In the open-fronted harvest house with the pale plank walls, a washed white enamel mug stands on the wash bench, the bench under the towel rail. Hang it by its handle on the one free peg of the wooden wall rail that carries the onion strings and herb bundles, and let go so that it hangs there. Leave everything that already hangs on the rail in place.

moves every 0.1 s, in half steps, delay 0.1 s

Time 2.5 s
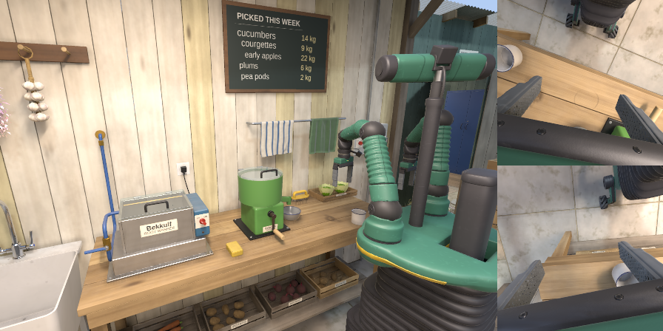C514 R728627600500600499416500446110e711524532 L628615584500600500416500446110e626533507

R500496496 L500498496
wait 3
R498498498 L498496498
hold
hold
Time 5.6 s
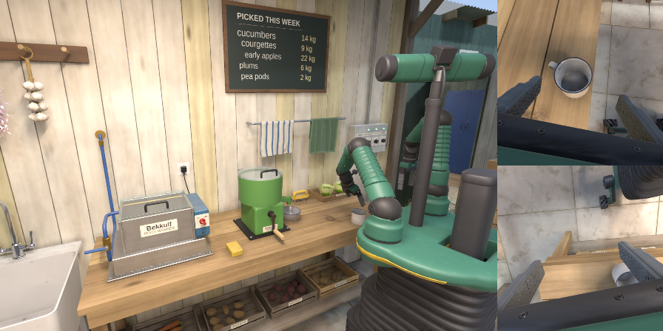C514 R728627600500600499416500446110e711524532 L665654616548581533539513409110e623552529

L537524526495466484500e499528520
L535524526497466484500e499528518
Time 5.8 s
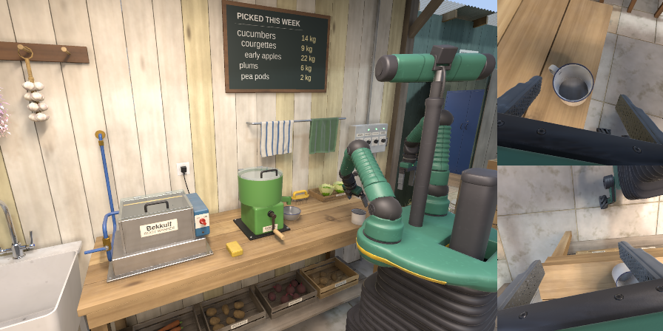C514 R728627600500600500416500446110e711524532 L669657619548580537551509414110e624555531

L529520521497468488500e501524516
L521514515496474490500e501520512
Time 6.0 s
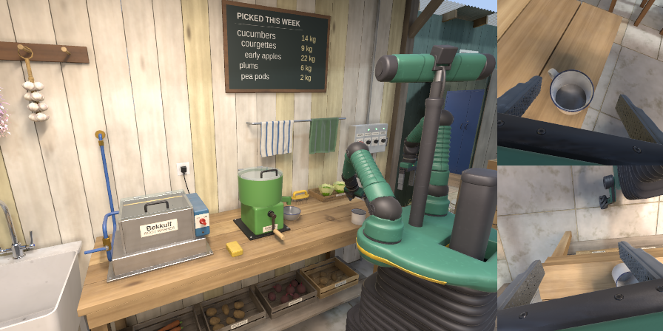C514 R728627600500600499416500446110e711524532 L673660621548578541562504421110e624558533

L512508507498484492500e502514508
Le502506504
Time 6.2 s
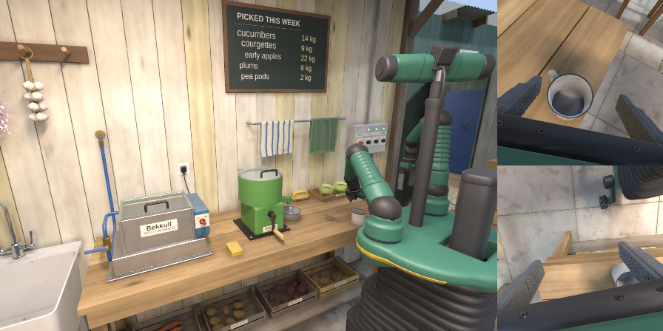C514 R728627600500600499416500446110e711524532 L675662623547577544568500427110e624560534

L500496498502500500500
hold
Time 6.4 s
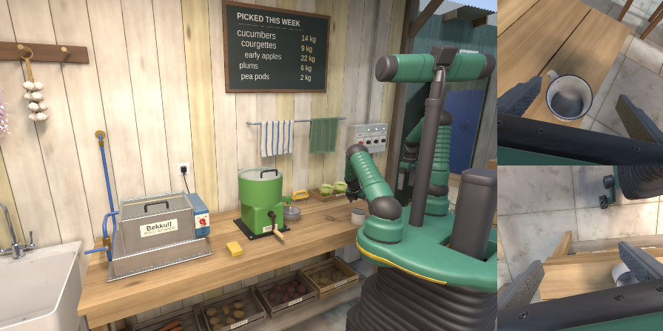C514 R728627600500600499416500446110e711524532 L676662623547576544569500428110e624561535

hold
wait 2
L498494494
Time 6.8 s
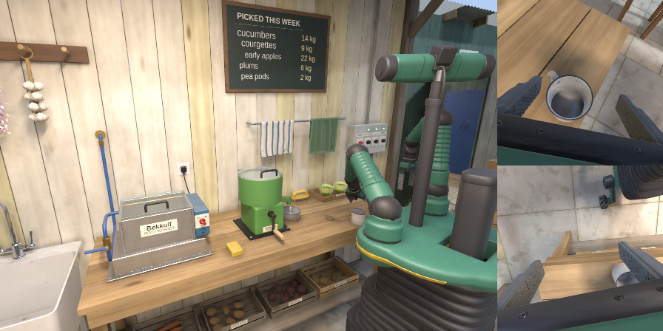C514 R728627600500600499416500446110e711524532 L676662623547576545569500428110e624561535

hold
hold
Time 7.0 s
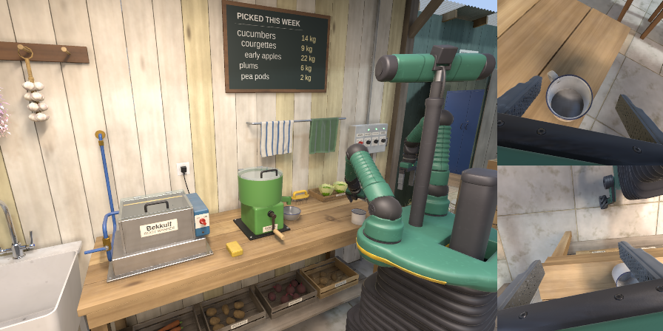C514 R728627600500600499416500446110e711524532 L676662623547576545569500428110e624560534

hold
L492522502500498500500
L486550505500496500500
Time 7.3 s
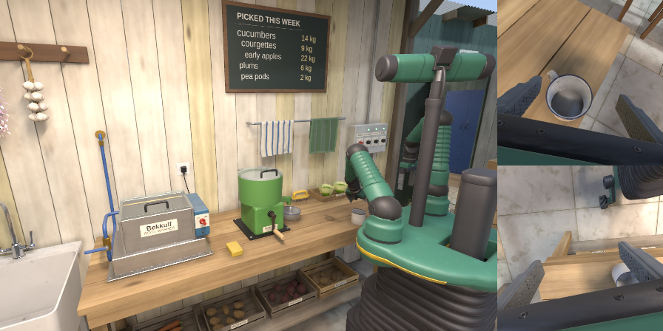C514 R728627600500600499416500446110e711524532 L676662623546576545569500428110e624562535

L493576514500496500500
L505586518500496500500
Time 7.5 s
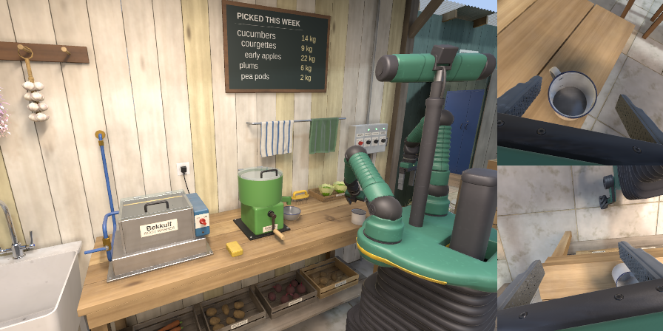C514 R728627600500600500416500446110e711524532 L674667624546577545570500429110e623564536

L513584517
L515570515
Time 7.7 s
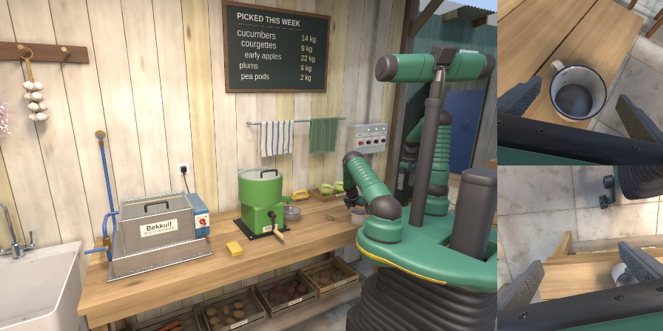C514 R728627600500600500416500446110e711524532 L675679627545577545571500430110e624576542

L500496496500500500500
hold
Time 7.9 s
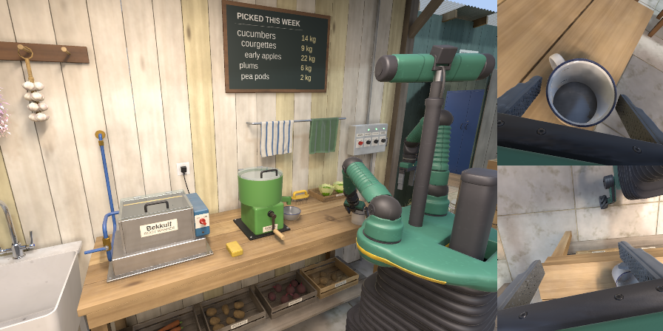C514 R728627600500600499416500446110e711524532 L676685628545577545571500430110e624580543

hold
hold
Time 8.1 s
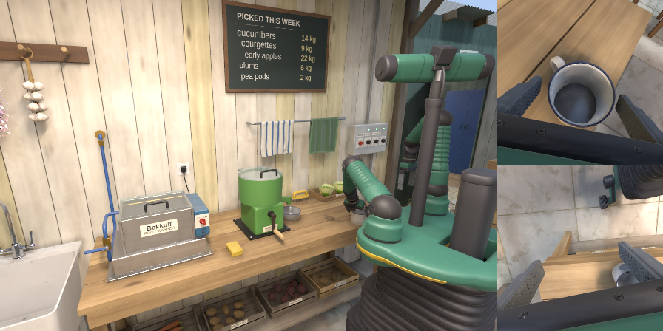C514 R728627600500600499416500446110e711524532 L675681627545577545571499430110e624576542

hold
hold
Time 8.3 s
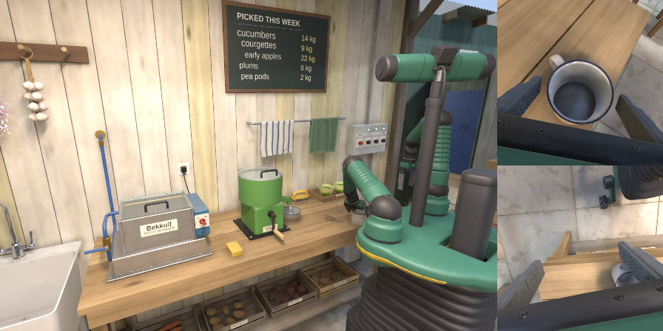C514 R728627600500600500416500446110e711524532 L675681627545577545571500430110e624576542

hold
Le486508501
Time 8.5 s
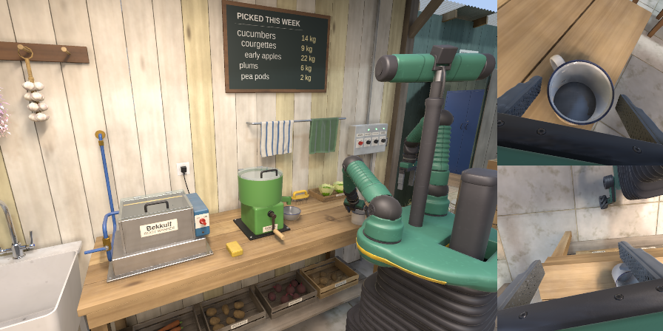C514 R728627600500600499416500446110e711524532 L675681627545577545571499430110e624576542

Le478510501
Le480510501
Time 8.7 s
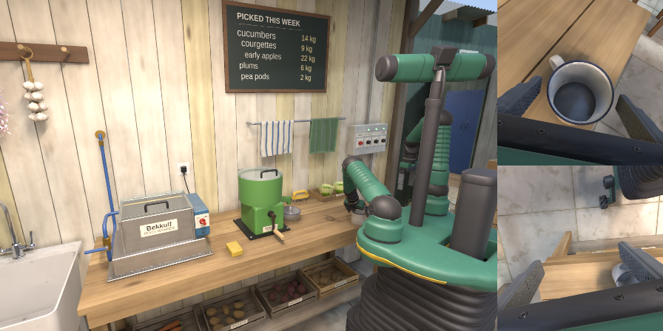C514 R728627600500600499416500446110e711524532 L676681627545577545571500430110e621577542

Le482510501
hold
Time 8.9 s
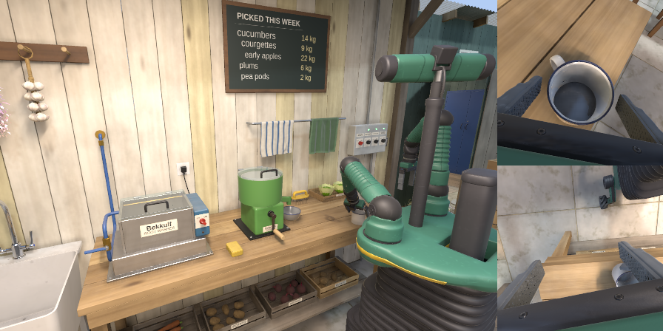C514 R728627600500600500416500446110e711524532 L675681627545577545571500430110e619578542

Le486510501
hold
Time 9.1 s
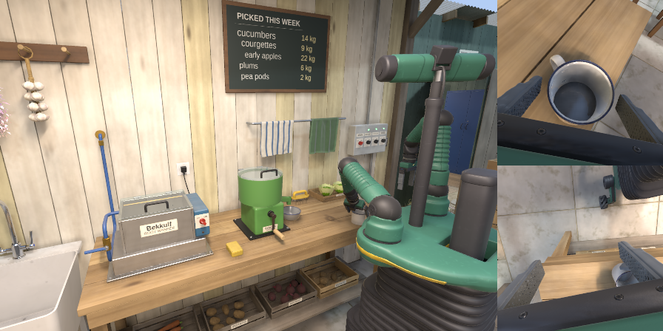C514 R728627600500600499416500446110e711524532 L675681627545577545571500430110e619578542

hold
hold
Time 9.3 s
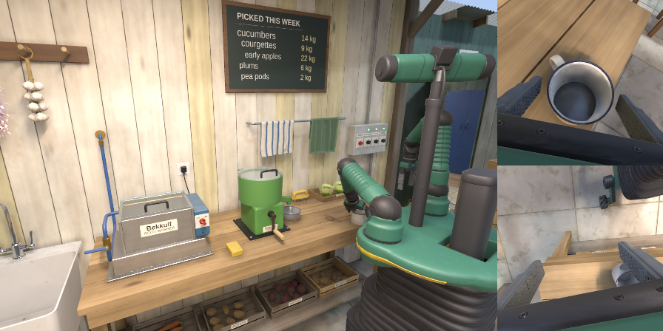C514 R728627600500600499416500446110e711524532 L675681627545577545571500430110e617579542

L504516502
L508534504502500500500
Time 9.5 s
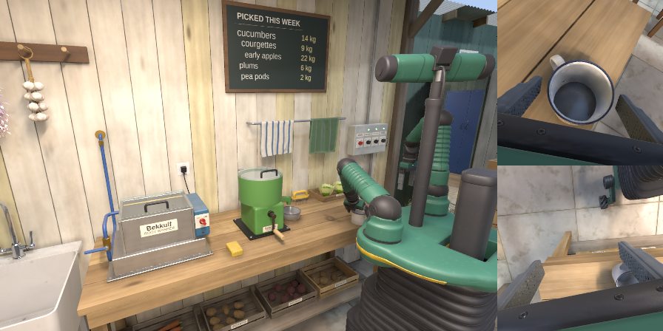C514 R728627600500600499416500446110e711524532 L675681627545577545571500430110e617579542

L510540506
L508534506
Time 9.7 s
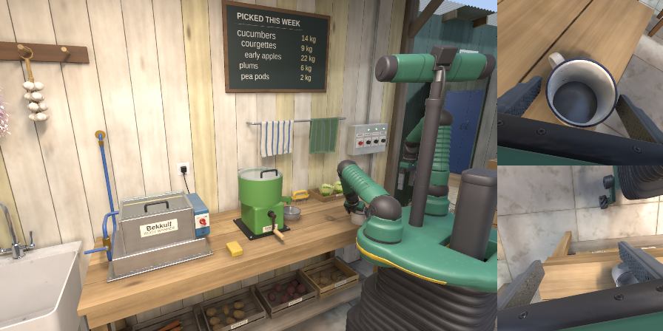C514 R728627600500600500416500446110e711524532 L676685628545577545571500430110e618583543

L504526504
L502516500
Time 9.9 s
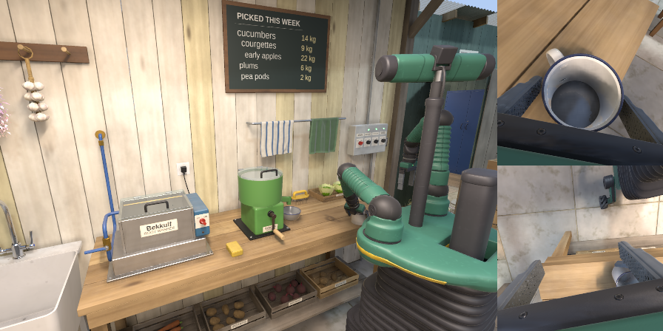C514 R728627600500600499416500446110e711524532 L677689629545577546571500430110e619587544

L502506498
hold
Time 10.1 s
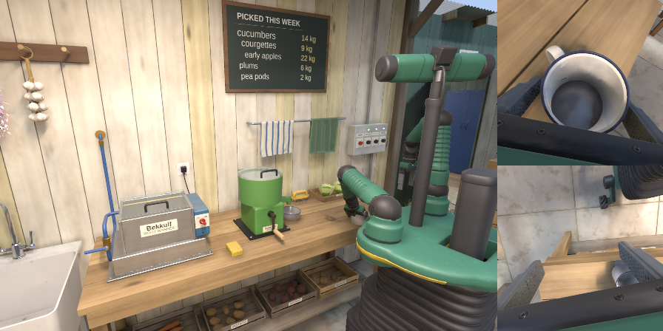C514 R728627600500600499416500446110e711524532 L677692629545577546571500430110e619589544

hold
L498496498500500500460
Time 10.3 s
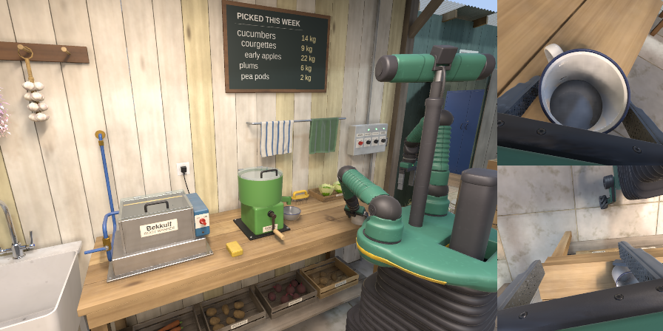C514 R728627600500600499416500446110e711524532 L678692629545577546571500430110e619589545

L498496498500500500460
L500496498500500500460
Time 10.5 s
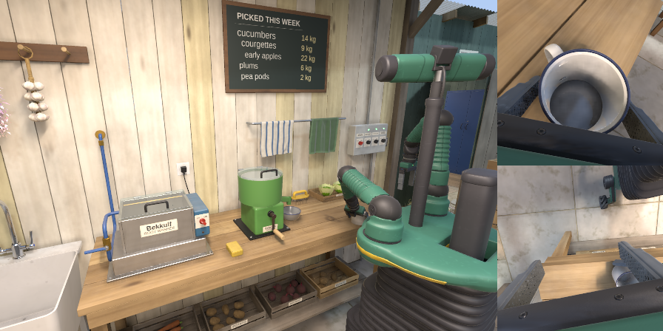C514 R728627600500600499416500446110e711524532 L678692629545577546571500430109e619589545

L500496496500500500460
L500496496502500500460
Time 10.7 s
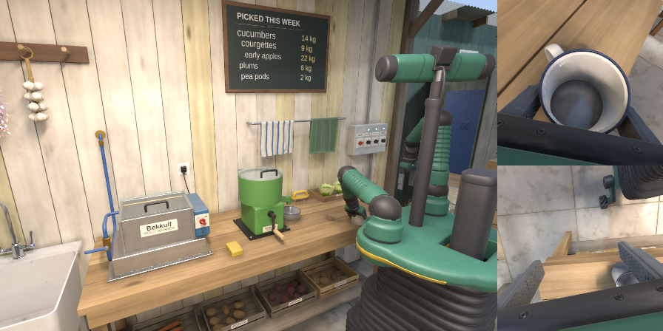C514 R728627600500600499416500446110e711524532 L678692629545577546571500430081e620589545

L498496498502500500490
L498494498500500500490
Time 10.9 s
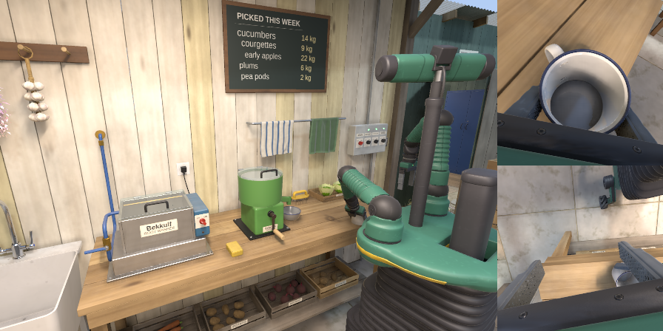C514 R728627600500600499416500446110e711524532 L678692629545577546571500430081e619589545

L500486498500500500490
L500474498
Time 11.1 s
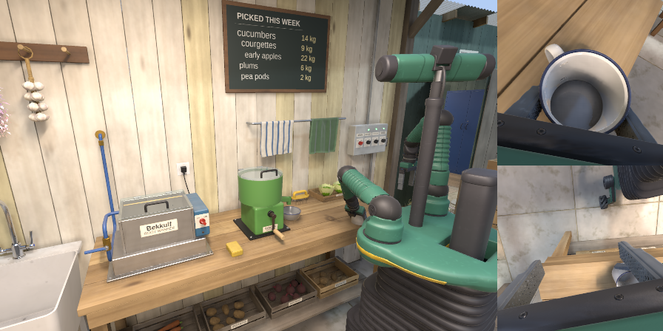C514 R728627600500600499416500446110e711524532 L678692629545577546571500430081e619588544

L500460496
L498446494
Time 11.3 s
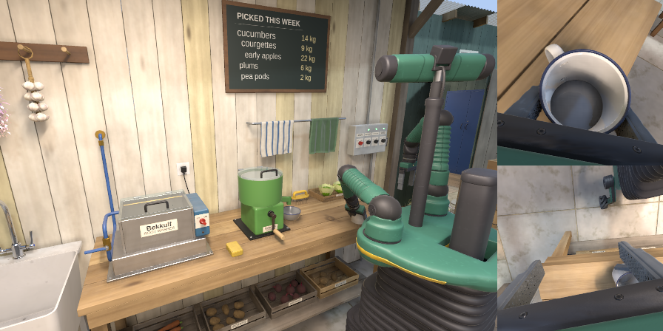C514 R728627600500600499416500446110e711524532 L678689629545577546571500430081e619585544

L498430496
L496416496e497444484
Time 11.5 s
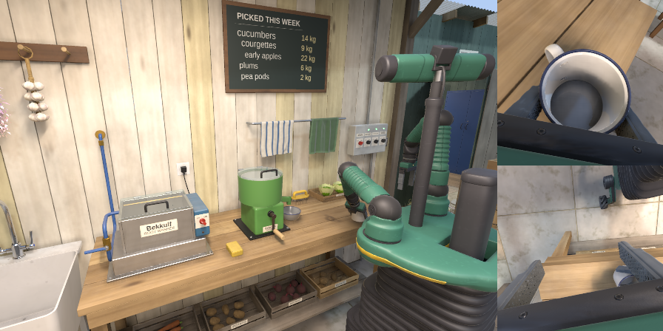C514 R728627600500600499416500446110e711524532 L678685629545577546571500430081e619583543

L494404494
L492396492
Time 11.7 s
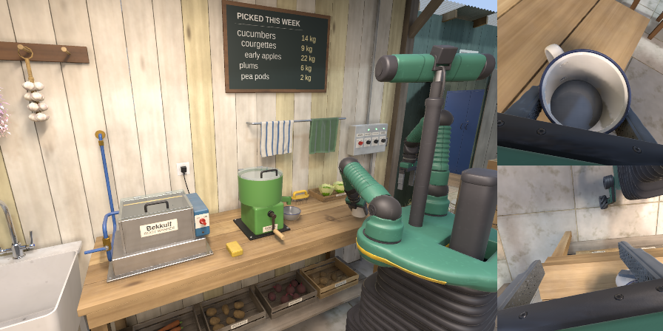C514 R728627600500600499416500446110e711524532 L677674629545577546571501430081e619573540

L488390489
L485390487
